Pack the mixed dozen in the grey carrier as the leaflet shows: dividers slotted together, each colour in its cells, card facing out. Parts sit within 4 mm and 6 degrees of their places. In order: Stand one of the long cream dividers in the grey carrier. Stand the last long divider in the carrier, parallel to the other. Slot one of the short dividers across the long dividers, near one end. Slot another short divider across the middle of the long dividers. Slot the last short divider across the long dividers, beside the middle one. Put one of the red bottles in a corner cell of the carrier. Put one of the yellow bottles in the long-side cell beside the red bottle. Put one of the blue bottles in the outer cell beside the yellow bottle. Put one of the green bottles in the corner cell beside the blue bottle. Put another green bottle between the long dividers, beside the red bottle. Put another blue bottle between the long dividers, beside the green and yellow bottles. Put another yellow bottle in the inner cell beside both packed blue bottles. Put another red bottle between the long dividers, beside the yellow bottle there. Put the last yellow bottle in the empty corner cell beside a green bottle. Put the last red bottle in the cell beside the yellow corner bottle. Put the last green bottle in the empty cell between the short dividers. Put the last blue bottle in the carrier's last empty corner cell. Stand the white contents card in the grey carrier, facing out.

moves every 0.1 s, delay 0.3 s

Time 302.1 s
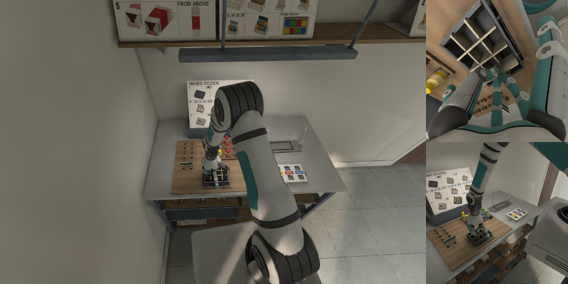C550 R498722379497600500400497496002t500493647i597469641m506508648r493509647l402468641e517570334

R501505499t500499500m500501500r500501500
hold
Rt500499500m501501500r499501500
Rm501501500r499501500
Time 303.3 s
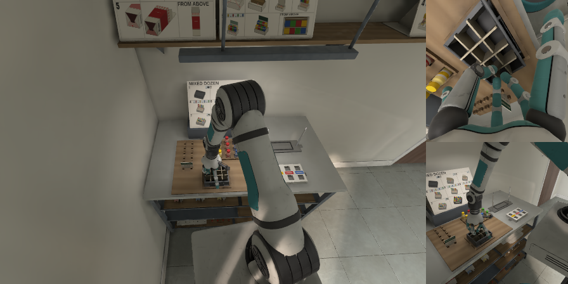C550 R499718381497600500400497504014t500487647i606466635m509512648r490513647l394466635e519566332

R521493525499531499500i504499496l498499498
R521494525500531499500t500499500i504499496r500501500
R520495525500531499500
R520496525500531500500
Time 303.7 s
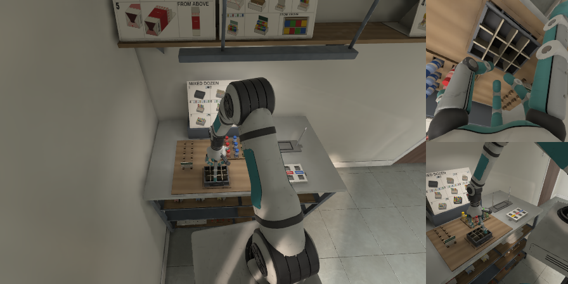C550 R507713391498600500411498545033t500476647i609464633m514519647r485520646l389464630e525568335

R520498525500531500500
R520499525500531499500
R521501525500530499500
R519503523500528499500
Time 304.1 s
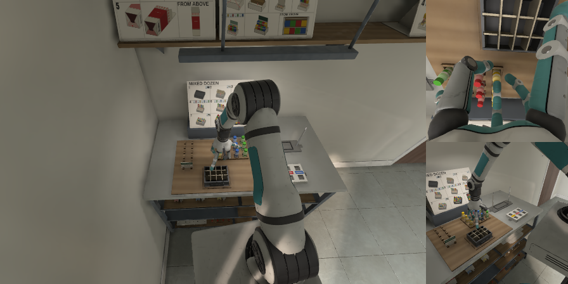C550 R515712403498600500442499581034t500475647i609465632m514520647r485521646l387463629e529572339

R517506520500525500500
R511511513501517500500
R506513506501509500500
R502508501
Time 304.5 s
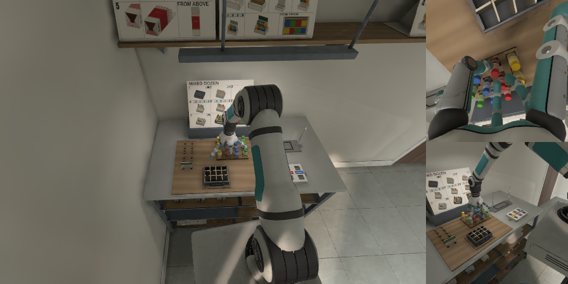C550 R523713414500600499483500598034t500475647i609465632m514520647r485521646l387463629e533578343

hold
hold
hold
hold
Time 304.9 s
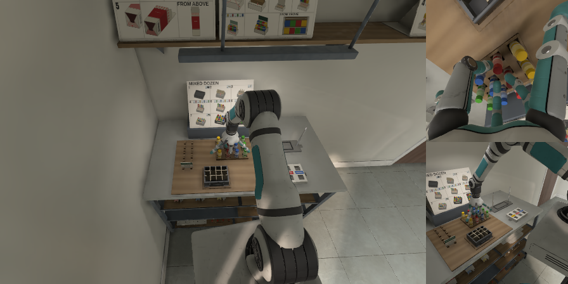C550 R526718416499600500495500600034t500475647i609465632m514520647r485521646l387463629e534582345

R500505499t500502500m499498500r501498500
R499510499t500503499i503499497m498498499r501498499l501500501
R499509499t500501500m499499500r500499500l500500501
R500505499t500504500m498497500r502497500
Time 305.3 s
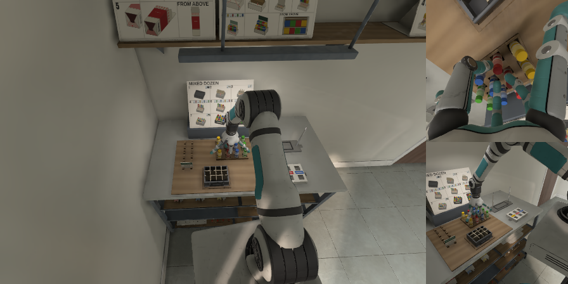C550 R526718416500600500495500600033t500476647i609465632m514520647r485520646l387463629e534582345

R501502499m498497501
Rt500505500m497496500r502497500
Rt500505500m497495500r503497500l499500499
Rt500505500m497495499r503497500
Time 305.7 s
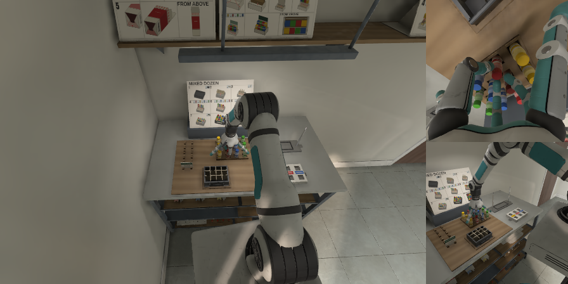C550 R525722416500600500495500600026t500480647i609465632m512517647r487518646l388463630e533585346

R501498499t500505500m497495500r503496500
R501493499t500499499m500499499r502496500
R501485498t500502499m498498499r500499500
R498475496t500506497i502499498m497495497r502498498l499500499
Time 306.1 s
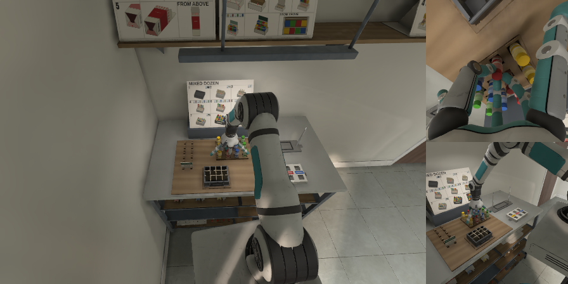C550 R525721416500600500495500600018t500484647i609465632m510514648r490515647l389464631e533584346

R495467493t500509496i499500501m496494497r503497497l503501502
R485469485i496501503r503496497l506502505
R475476476i495502504l506502505
R468482469i495502504l504501503
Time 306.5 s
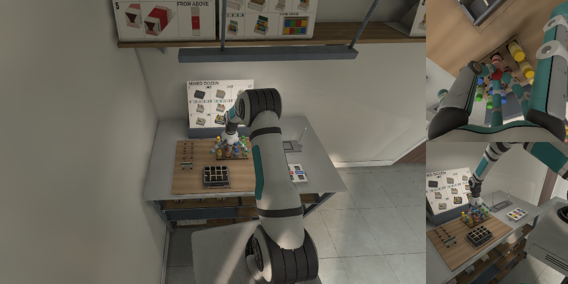C550 R524712415499600501495499600017t500484647i609465633m510513647r490514647l391465632e533577342

R465485466i494502505
R463489465i494502504m496494496l501500500
R463493465
R467499469m496493496r503495497l499500499
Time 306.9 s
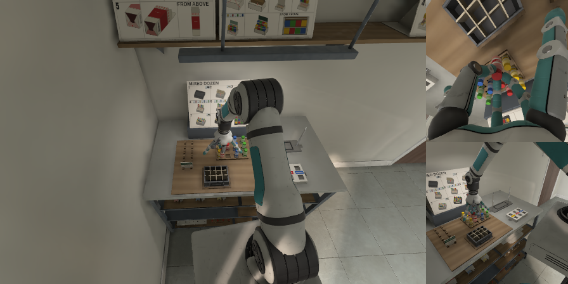C550 R511703403500600501495499600017t500485647i603467638m509513647r490514646l400467640e527566334

R473504473t500508496i496501502r504495497
R482509482i495501503l497499498
R491512491i495502503
R498509496i496501502m495493496
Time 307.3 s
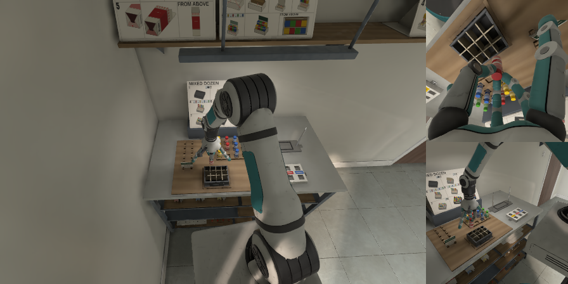C550 R496703389500600501495499600016t500484647i597468641m509513647r490514646l404469642e519561328

R501503498
hold
Ri498501501
hold
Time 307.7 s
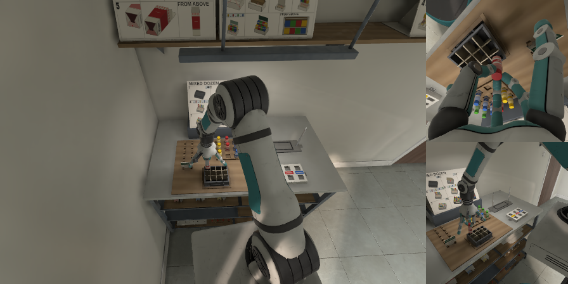C550 R493707387500600500495500600016t500485647i592470644m509513647r490514646l403468642e517563328

R501500499
R501502499501500501500
R501505499
R501509500
R501515500
R501521499
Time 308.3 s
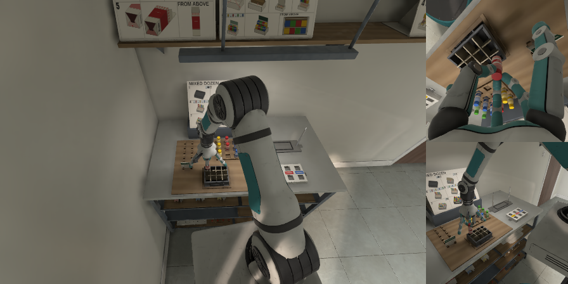C550 R493708387499600501495499600016t500485647i590471645m509513647r490514646l402468642e517564329

R501522499
R501519499t500507497i499500500m496494497
R501512499t500503499m498497499r501498499l499500500
R501506499t500499500i501500500m500500499r500501500
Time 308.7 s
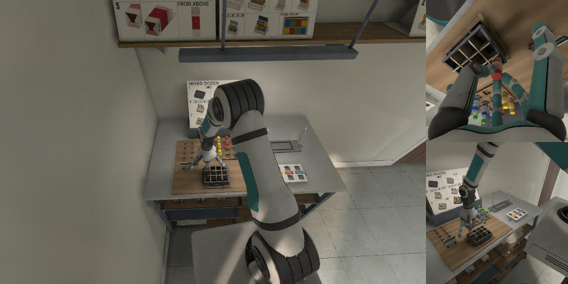C550 R493715387499600501495499600016t500485647i590471645m509513647r490514646l402468642e515569333

Ri501500500m500501500
Rm501501500r500501500
Rt500499500r499501500l501500501
Rt500497500i501500499m502502500r498502500l500500501
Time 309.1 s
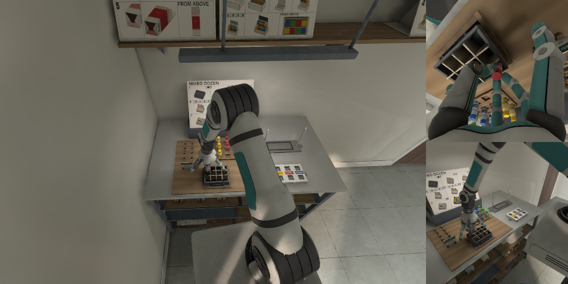C550 R493721387499600501495499600018t500483647i590471645m510514647r490515646l402468641e515572335

Rt500495500m502503500r498503500
Rt500497500i506498496r498502500l496499497
R501498499i513496492m501502499r499501500l494498496
R502492500i516495490l489496491
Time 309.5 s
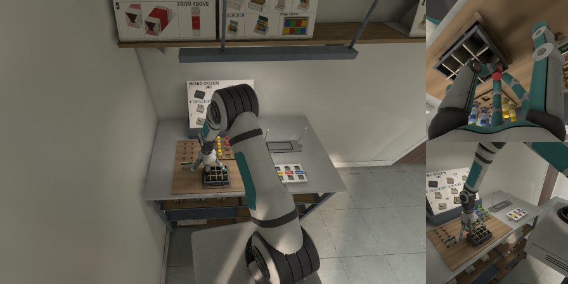C550 R493721387499600501495499600022t500481647i591471645m511515647r489516646l402468641e515572335

R503484501t500499499i514495490m501501499l491497493
R506478505t500496499i510497492m503503500r498502500
R510477513i506498495l495498496
R518483525r498502500
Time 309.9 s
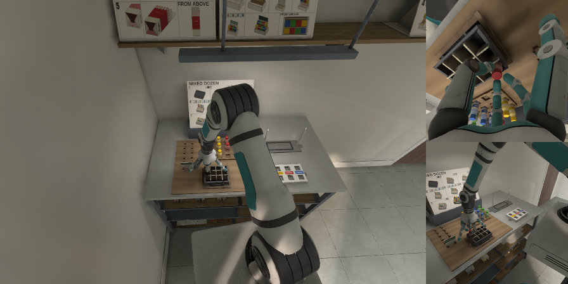C550 R493718387499600501495499600027t500479647i604466636m512517646r487518646l398467638e516570333

R524491535499500499500i502499498l496499497
R527498540l496499496
R527503540l496499496
R525508535i502499498
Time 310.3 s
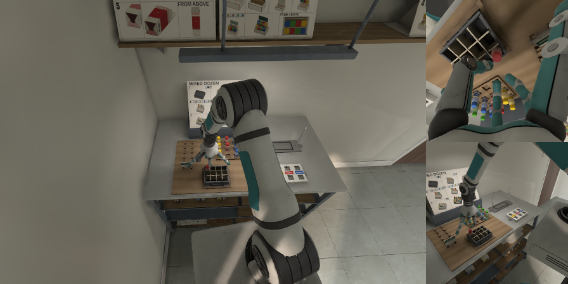C550 R499710396499600501495499600033t500475646i613464630m515520646r486520646l393465634e521569335

R521512528l493498494
R513514517
R506513508i501500499l496499496
R502507502l497499497
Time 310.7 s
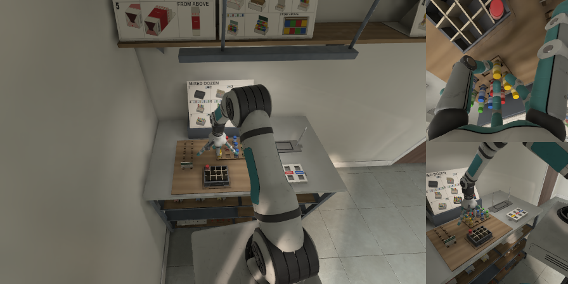C550 R509713412499600500495500600034t500475646i611464631m515520646r485520646l392465634e526579342

hold
R501498499500500500500l498499498
Rl497499497
Ri502499498l498499498
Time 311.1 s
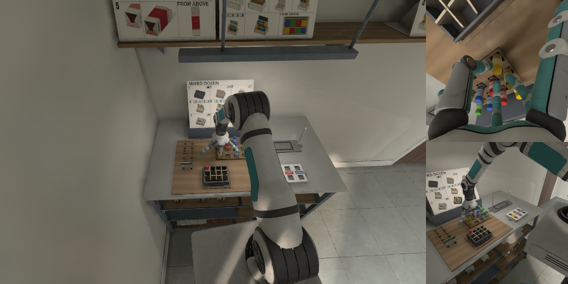C550 R512718416500600500495500600034t500475646i612464630m515520646r485520646l389464631e527583344

R501501499t500501500m499499500r501499500
R501506499i501499499l499500499
R500509499t500504499i499500501m497497499r502497499l501500501
R500508499t500500501i500500499m499499500r501499500l500500499
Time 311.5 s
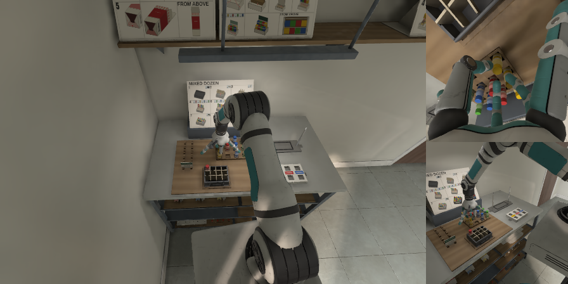C550 R512717416500600500495500600034t500475646i612464630m515520646r485520646l388464630e526583345

R501504499t500503500m498497500r502497500l499500499
Rt500503501i501500499m498497501r502497501
Rt500505500m497496500r503497500
Rt500504500m497496500r503496500
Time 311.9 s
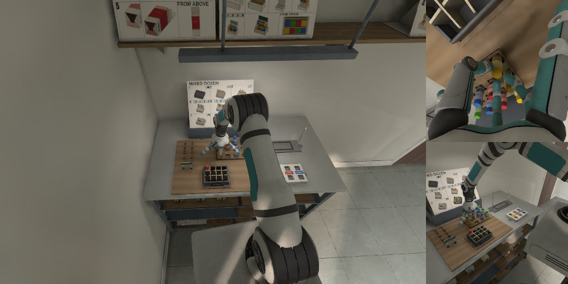C550 R512721416500600500495500600030t500477646i611464631m513518646r487518646l389464631e526585346

R501500499t500505500m497495500r503496500
Rt500505500m497496500r503496500
R501499499t500499500m500499500
R501495499t500503498m498497498r502497498l499499498
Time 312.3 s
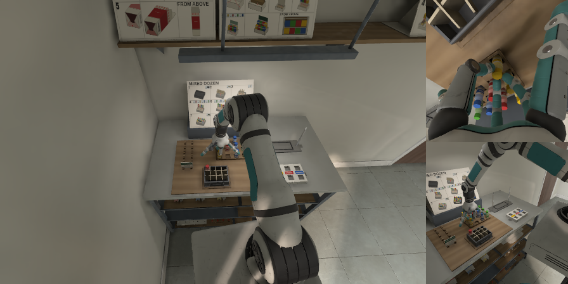C550 R512721416500600500495500600020t500482646i610464632m510514647r490514647l389464631e526585346

R501488499t500507496i499500500m496495496r504495496l501500501
R500477497t500510494i496501504m494493495r504494495l504501504
R499467493t500509495i494502505m495494496l506502505
R495467483i494502504l506502505
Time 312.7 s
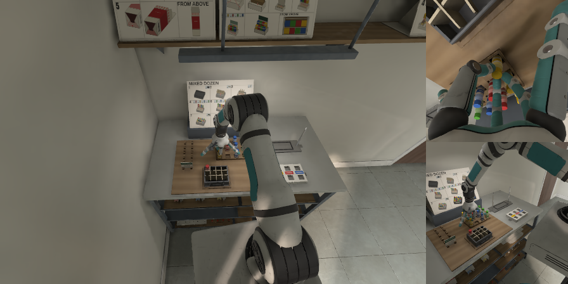C550 R512720416500600500495500600017t500482647i610464631m510513647r491513647l390464632e526584345

R490473471i495502504l506502504
R487480461i494502504l504501503
R486484456i494502504l504501502
R486491458i496501502l505502503
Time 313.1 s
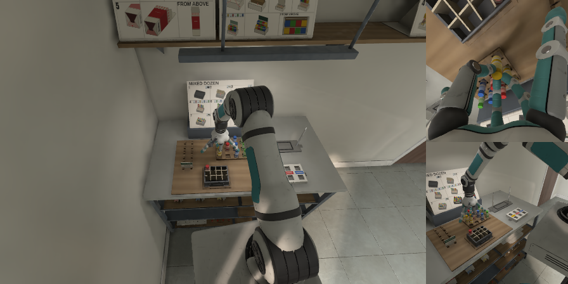C550 R510708410500600500495500600016t500484646i603466638m509513647r491512646l396466637e526571338

R488499464i496501502r504495497l504501502
R492506475i496501502l505502503
R496511486i495502503m496493496l505502503
R499510494
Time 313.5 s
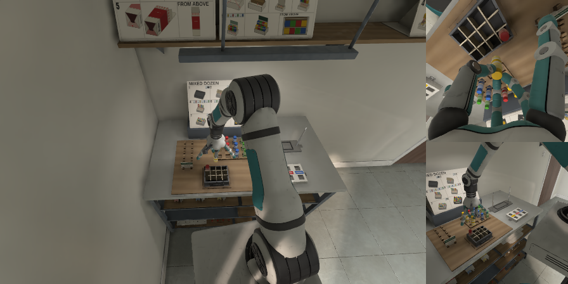C550 R503702393500600501495499600016t500484646i597468641m509513647r491512646l402468641e523561329

hold
hold
R502499499i499500500l502500501
R502501500500500502500
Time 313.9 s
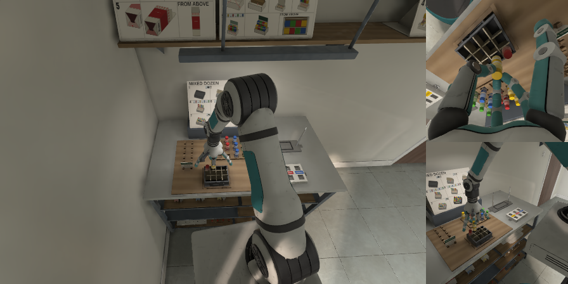C550 R501707387500600500495500600016t500484646i592470644m509513647r491513646l407470644e521562329

R502503500500500503500
R502506500i498501501
R501510499
R501516499
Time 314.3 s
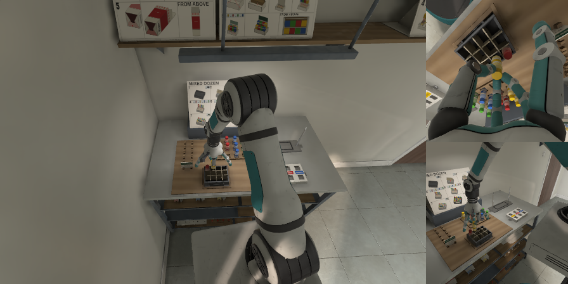C550 R501707388498600500495500600016t500484646i591470644m509513647r491513646l408470644e522563330

R501521499
R501521500
R501517500t500506497m497495497r503496498
R501511499t500502499m499498499r501499499
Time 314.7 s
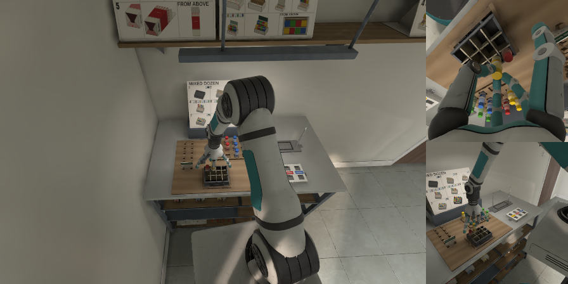C550 R501713387497600500495500600016t500484646i589471645m509513647r491513646l409470645e521567333

R501505498t500499500m500501500r500501500
R501501499
Rt500499500m501501500r499501500
hold
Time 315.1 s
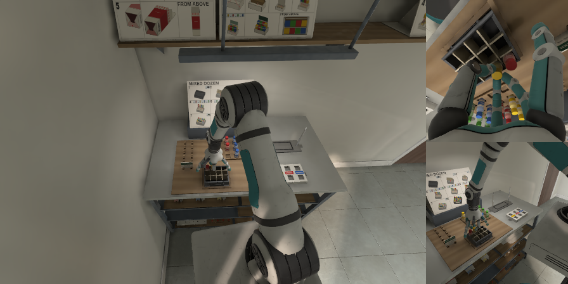C550 R501720387497600500495500600017t500483646i589471645m510513647r490513646l409470645e520571336

Rt500497500m502502500r498502500
hold
Ri506498497m502503500r498502500l495498497
R501496499i513496492r499502500l488496492
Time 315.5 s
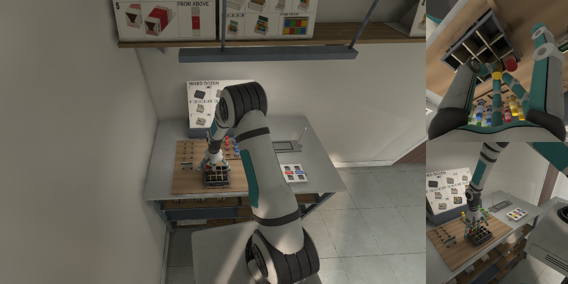C550 R501720388497600500495500600021t500481646i589471645m511515647r489514646l409470645e520571336

R502490499i518494488l487496492
R504483501t500498500i514495490m502502500r498503500l487496491
R510477506t500496500i511496491m502503500r498503500l489497491
R518477512i507498495r498503500
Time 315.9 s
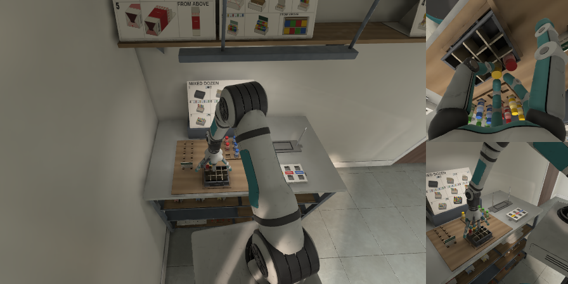C550 R502719387497600500495500600026t500479646i600468639m513517647r488517646l399467639e520570335

R529484521500500499500i505499496l495499495
R538491527
R541496530
R541499531500500499500
